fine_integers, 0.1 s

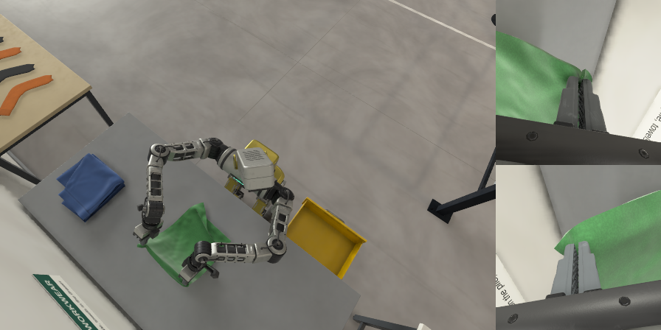R 600 -137 1042, 58 -1 -81, -81 2 -58, 3. L 604 111 1041, 59 -1 -81, 81 -2 59, 4. Base. Camera 507 267 2217, -37 -21 -91, -61 79 6
59998,-13702,104178,-18400,18912,-6084,344,60415,11106,104105,18832,18380,6019,357,0,0,0

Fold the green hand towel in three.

60104,-13710,105451,-18240,18584,-6359,0,60520,11104,105378,18593,18147,6319,0,-17,-1,0
